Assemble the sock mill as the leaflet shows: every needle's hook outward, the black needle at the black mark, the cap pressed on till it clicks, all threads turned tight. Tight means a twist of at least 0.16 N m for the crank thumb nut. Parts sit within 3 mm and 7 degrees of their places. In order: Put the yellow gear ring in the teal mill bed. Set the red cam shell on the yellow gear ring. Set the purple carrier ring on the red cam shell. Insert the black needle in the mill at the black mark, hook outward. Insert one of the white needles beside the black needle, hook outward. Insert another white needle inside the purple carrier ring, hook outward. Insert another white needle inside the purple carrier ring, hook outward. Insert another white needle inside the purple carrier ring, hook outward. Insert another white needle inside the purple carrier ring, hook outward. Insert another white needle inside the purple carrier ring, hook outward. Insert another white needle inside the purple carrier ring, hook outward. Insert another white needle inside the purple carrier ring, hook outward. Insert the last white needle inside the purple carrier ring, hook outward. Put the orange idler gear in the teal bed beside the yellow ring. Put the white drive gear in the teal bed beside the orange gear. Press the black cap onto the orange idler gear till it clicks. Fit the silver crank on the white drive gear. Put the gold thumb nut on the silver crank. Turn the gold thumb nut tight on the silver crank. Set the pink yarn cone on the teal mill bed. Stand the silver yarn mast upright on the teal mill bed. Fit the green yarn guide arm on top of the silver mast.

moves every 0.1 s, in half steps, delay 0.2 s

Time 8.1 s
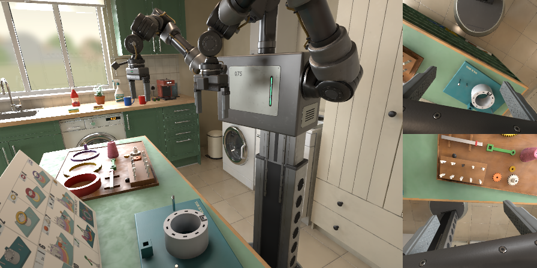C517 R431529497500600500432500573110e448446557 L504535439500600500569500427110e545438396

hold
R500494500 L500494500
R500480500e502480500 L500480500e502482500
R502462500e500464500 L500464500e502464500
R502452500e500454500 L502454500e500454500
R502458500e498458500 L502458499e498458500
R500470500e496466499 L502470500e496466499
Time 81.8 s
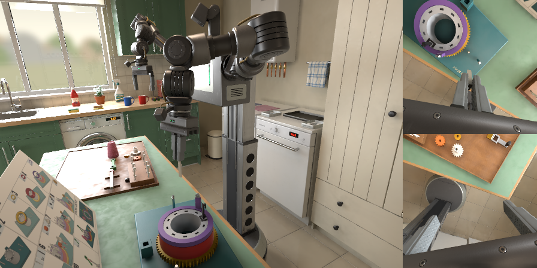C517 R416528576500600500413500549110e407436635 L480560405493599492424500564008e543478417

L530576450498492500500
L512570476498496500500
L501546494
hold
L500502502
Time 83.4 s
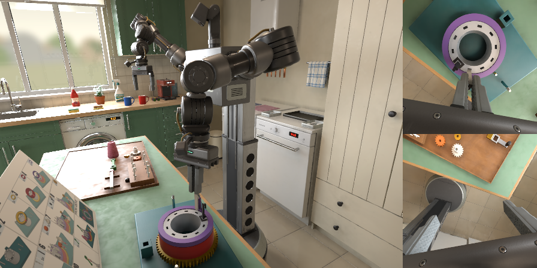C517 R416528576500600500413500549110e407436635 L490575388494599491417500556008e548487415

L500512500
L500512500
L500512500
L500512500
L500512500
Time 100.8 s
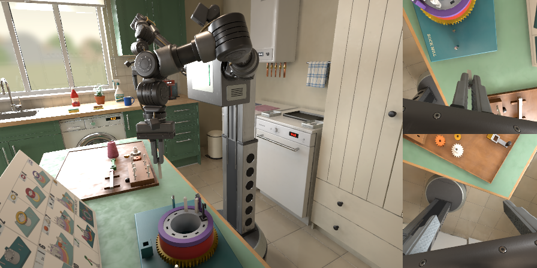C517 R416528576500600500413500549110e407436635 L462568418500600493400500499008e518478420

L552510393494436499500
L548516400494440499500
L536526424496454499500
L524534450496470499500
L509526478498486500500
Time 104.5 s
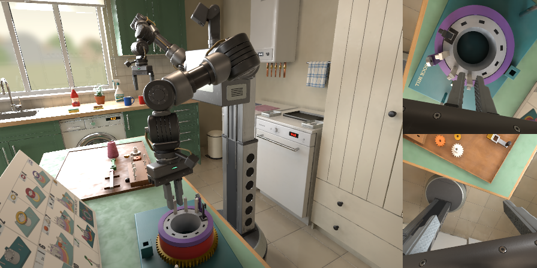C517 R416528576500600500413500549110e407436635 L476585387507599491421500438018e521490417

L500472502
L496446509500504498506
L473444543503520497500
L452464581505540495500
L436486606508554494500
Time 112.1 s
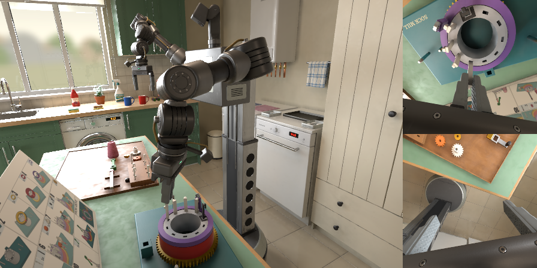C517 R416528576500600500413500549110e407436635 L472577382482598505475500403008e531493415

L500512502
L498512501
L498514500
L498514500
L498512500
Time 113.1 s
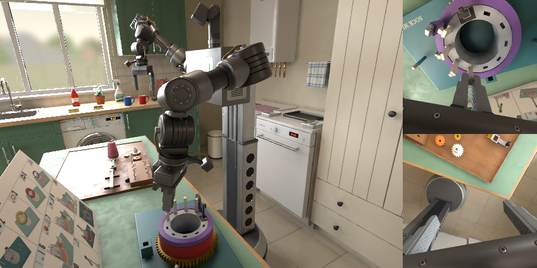C517 R416528576500600500413500549110e407436635 L472583382482598505475500403008e530496415

hold
hold
hold
L498502500500500502510
L498502500500500502507
hold
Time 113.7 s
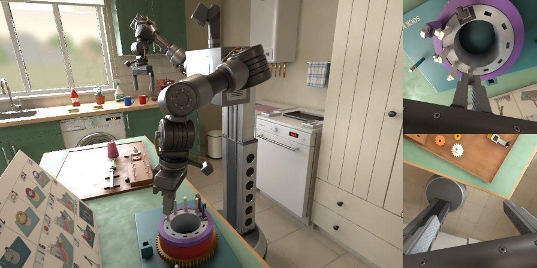C517 R416528576500600500413500549110e407436635 L472585382482598505475500403008e530497415

L500502500500498500500
L502486500
L501458502500502500500
L492442519498514500506
L474454549493538496500
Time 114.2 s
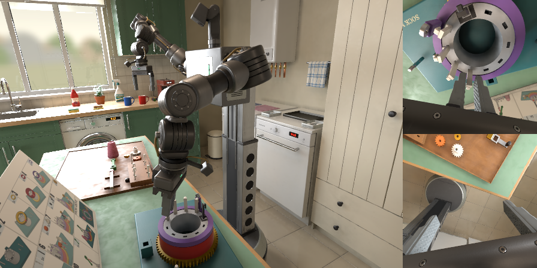C517 R416528576500600500413500549110e407436635 L472585382482598505476500403015e530497415

L457474576491558494500e478468505
L448492588489570493500e463474508
L448502588491572494500e459480509
L450508589493572494500
L453510587493570494500
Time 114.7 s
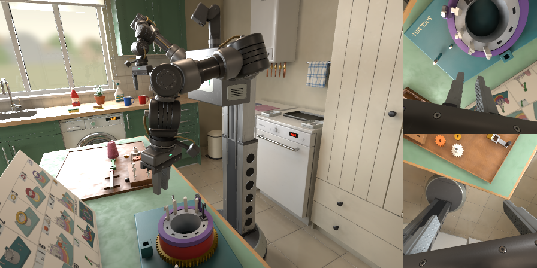C517 R416528576500600500413500549110e407436635 L465576394486599504444496417021e527490416

L450510589495570495500
L450510589495572495500
L450508589497572495500
L450510591497572495500e427486530
L450510589499570496500
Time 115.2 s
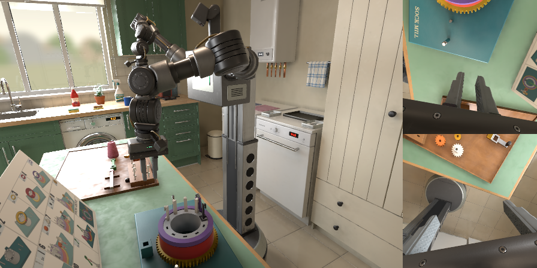C517 R416528576500600500413500549110e407436635 L452578416494600505406496466021e513487420

L451508587499570496500
L450508589501572494500
L450510589501572494500
L450510589503572495500
L451510587505570495500
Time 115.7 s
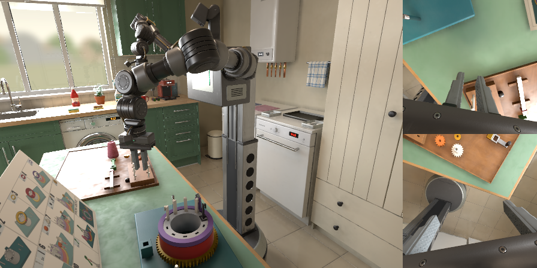C517 R416528576500600500413500549110e407436635 L440580439501600505404500527021e494485429

L451508587505570495500e425494566
L453508586505568495500e428494571
L456508580505564497500e434494573
L464506567505552497500
L472504549505538497500
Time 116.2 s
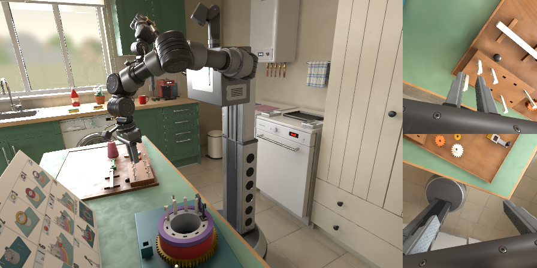C517 R416528576500600500413500549110e407436635 L428583461509599505438502578021e474484445

L482502531504526499500
L493502513
hold
hold
L500500500
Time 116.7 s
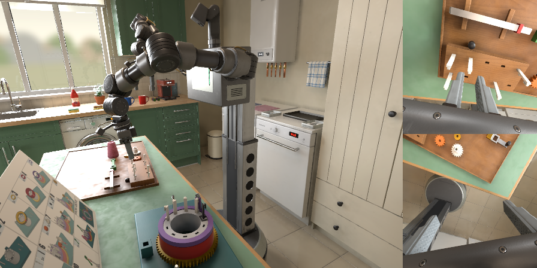C517 R416528576500600500413500549110e407436635 L421584472513599505465500594021e466484456

L500502500
L500520500
L502542500500498500500
L502556500
L500552500500500500479
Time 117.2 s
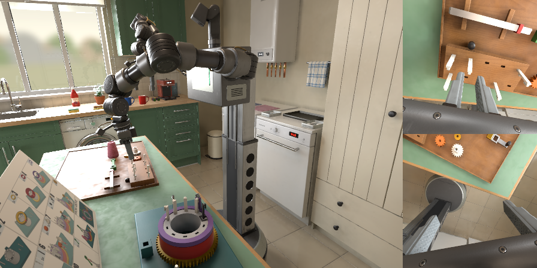C517 R416528576500600500413500549110e407436635 L421585472513599505465500594021e466485456

L500534500
L500514500
hold
hold
hold
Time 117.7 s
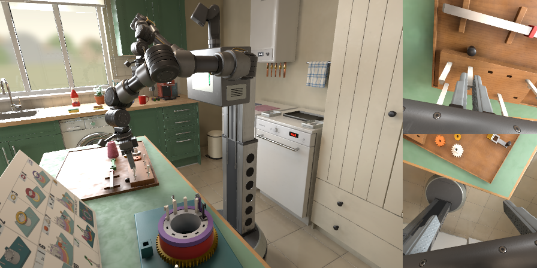C517 R416528576500600500413500549110e407436635 L421595472513599505464500593008e464493457

hold
hold
L500470500
L500436500
L503402495500494500500
L510388486498486500500
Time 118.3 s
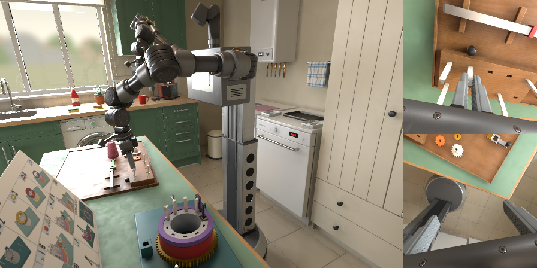C517 R416528576500600500413500549110e407436635 L421594472513599505464500593008e464492456

L522392460496464501500
L533412440493444503500
L541442423491432502500e563464443
L544466420491428502500e560480446
L542482419491426502500
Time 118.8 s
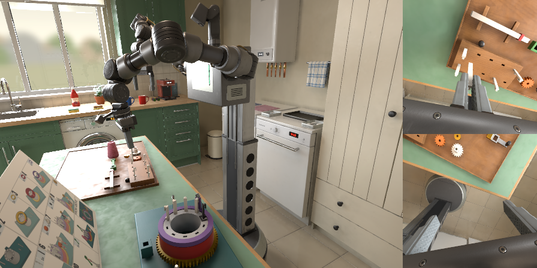C517 R416528577500600500413500549110e407436635 L425569465510599505444502583008e474476449

L542488419491426504500
L542490419493426504500
L544490420495428505500
L544492420495426505500
L544492420495426505500
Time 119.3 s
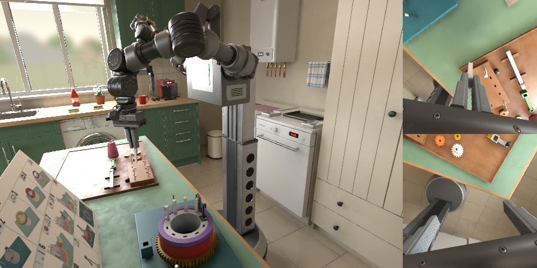C517 R416528576500600500413500549110e407436635 L435564445505600502406504533008e490474435

L542492419497426505500
L542492419496426507500e560494473
L544492420496426507500e558486479
L544490420498426508500e558494479
L544490420500426508500e559508477
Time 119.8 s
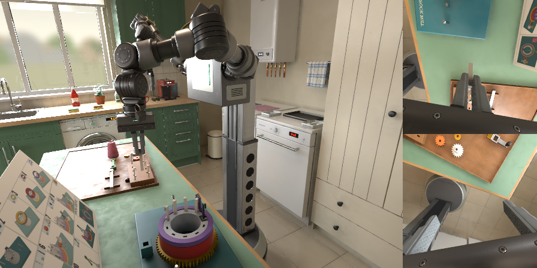C517 R416528576500600500413500549110e407436635 L446562425499600500405499470008e505476425

L544492420503426507500e552512479
L544492418503426507500e549512483
L542492419502426509500e544510486
L542490419502426509500e542512487
L542492419504426509500
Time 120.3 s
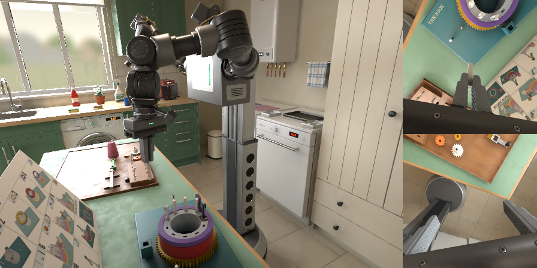C517 R416528576500600500413500549110e407436635 L457559405493600498442495419008e519476420

L544498420504426509500
L543510422504428509500
L540536425506430510500
L535562432506438510500
L524576452504458507500
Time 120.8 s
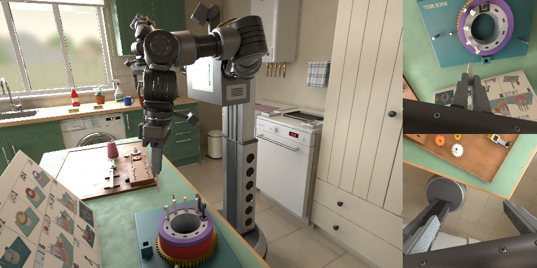C517 R416528576500600500413500549110e407436635 L467559384487599495503496400008e528481417

L512574476501478504500
L504548493
L500518500
L500500502
hold
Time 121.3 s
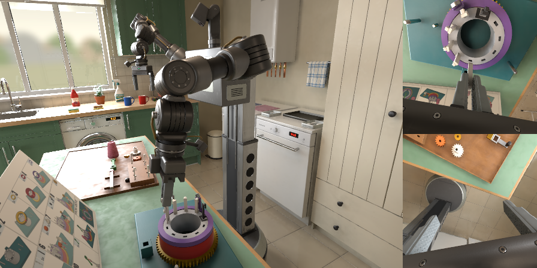C517 R416528576500600500413500549110e407436635 L472575374484599494535500406008e530491416

hold
hold
hold
L498504501
L498508501
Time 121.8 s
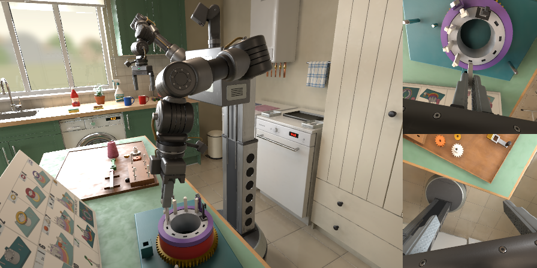C517 R416528576500600500413500549110e407436635 L472575374484599494535500406008e530491416

L498512500500502500500
L500512500
L500512500
L500512500
L500512500
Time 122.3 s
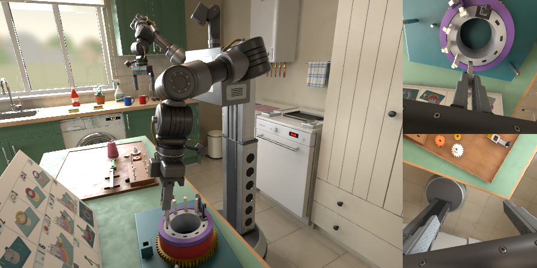C517 R416528576500600500413500549110e407436635 L472577374484599494534500406008e529492416

L500512500
L500512500
L500512500
L500512500
L500512500
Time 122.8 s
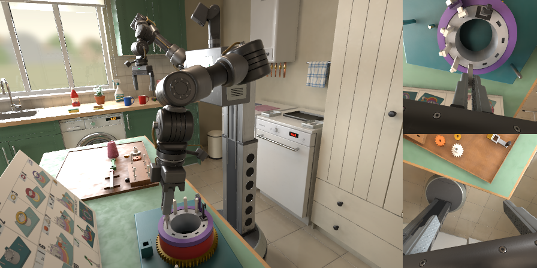C517 R416528576500600500413500549110e407436635 L472580374484599494534500406008e529494416

L500512500
L500512500
L500512500
L500512500
L500512500
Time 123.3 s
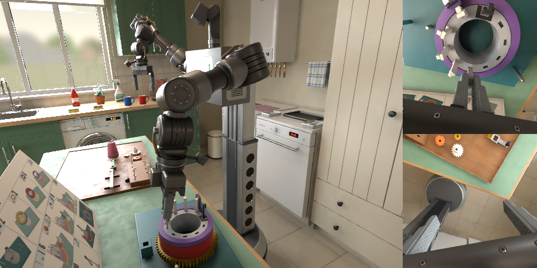C517 R416528576500600500413500549110e407436635 L472583374484599494534500406008e529496416

L500510500
hold
hold
L500502500500500500510
L500502500500500500507
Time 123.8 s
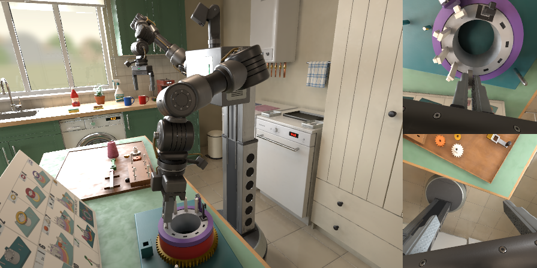C517 R416528576500600500413500549110e407436635 L472585374484599494534500406008e528497416

hold
hold
L500496502
L500472502
L496444507500504500506
